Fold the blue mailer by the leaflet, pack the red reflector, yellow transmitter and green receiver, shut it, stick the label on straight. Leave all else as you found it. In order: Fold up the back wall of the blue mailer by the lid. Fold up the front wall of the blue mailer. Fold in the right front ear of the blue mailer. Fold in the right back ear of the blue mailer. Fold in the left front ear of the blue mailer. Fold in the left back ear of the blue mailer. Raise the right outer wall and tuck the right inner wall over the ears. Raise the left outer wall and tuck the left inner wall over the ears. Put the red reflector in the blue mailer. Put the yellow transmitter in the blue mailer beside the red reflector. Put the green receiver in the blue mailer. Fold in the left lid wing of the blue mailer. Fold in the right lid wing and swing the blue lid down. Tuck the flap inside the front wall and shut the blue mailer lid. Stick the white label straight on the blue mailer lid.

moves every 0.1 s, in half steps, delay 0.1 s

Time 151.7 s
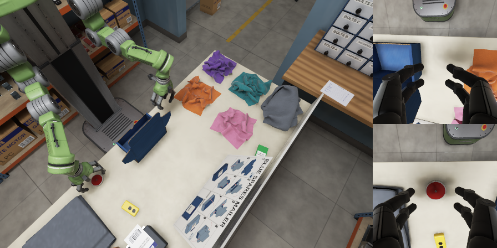C563 R384736303500600500564500577080t519452647i518548647m482548647r482451647e342684367 L465718394489598486563518576045t518531646i518470646m482470646r482531646e413672451

hold
hold
Le507508496
Le507508496
L500500504
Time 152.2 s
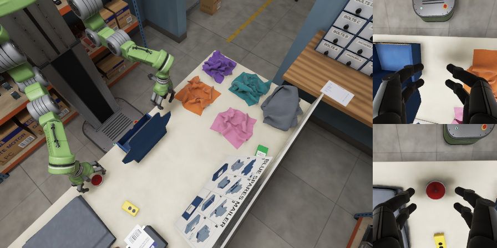C563 R385736303500600500564500577080t519452647i518548647m482548647r482451647e342684367 L464718394489599487563517576045t518531646i518470646m482469646r482531646e414674451

R500498504
hold
hold
hold
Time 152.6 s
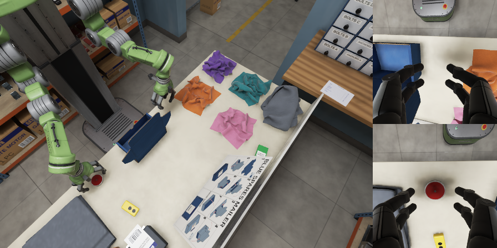C563 R385736303500600500564500577080t519452647i518548647m482548647r482451647e342684367 L465718394489599487563517576045t518531646i518470646m482469646r482531646e414674451

R499522503t500506500i500495500m500494500r500505500 L499500503
R499544503500498500500t500512500i500489500m500489500r500511500
R499546503t500512500i500488500m500488500r500511500
R501538502t500511500i500488500m500488500r500512500
